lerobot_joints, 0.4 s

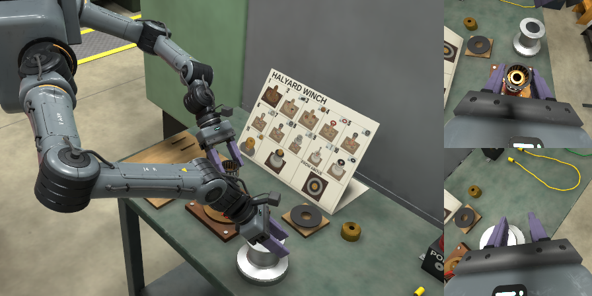R joints 102 90 -124 108 -28 -29 -68, 511 -556 157, 67 -23 -71, -33 -94 0, 43. L joints 65 2 -83 84 -38 -23 -104, 469 -265 170, 25 -73 -64, -95 -32 0, 53. Torso joints 487. Base. Camera 121 -1312 1050, 24 77 -60, 96 -27 3
{"right_j1.pos": 102.0, "right_j2.pos": 90.4, "right_j3.pos": -123.8, "right_j4.pos": 108.1, "right_j5.pos": -28.1, "right_j6.pos": -29.5, "right_j7.pos": -67.7, "right_grip.pos": 46, "left_j1.pos": 65.3, "left_j2.pos": 1.9, "left_j3.pos": -82.9, "left_j4.pos": 84.2, "left_j5.pos": -38.1, "left_j6.pos": -23.4, "left_j7.pos": -104.0, "left_grip.pos": 56, "t1.pos": 487.2, "forward.pos": 0.0, "left.pos": 0.0, "turn_left.pos": 0.0}

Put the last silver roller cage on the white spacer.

{"right_j1.pos": 102.0, "right_j2.pos": 90.4, "right_j3.pos": -123.8, "right_j4.pos": 108.1, "right_j5.pos": -28.0, "right_j6.pos": -29.4, "right_j7.pos": -67.7, "right_grip.pos": 46, "left_j1.pos": 63.7, "left_j2.pos": 1.7, "left_j3.pos": -84.7, "left_j4.pos": 82.4, "left_j5.pos": -35.2, "left_j6.pos": -22.8, "left_j7.pos": -106.3, "left_grip.pos": 46, "t1.pos": 487.3, "forward.pos": 0.0, "left.pos": 0.0, "turn_left.pos": 0.0}
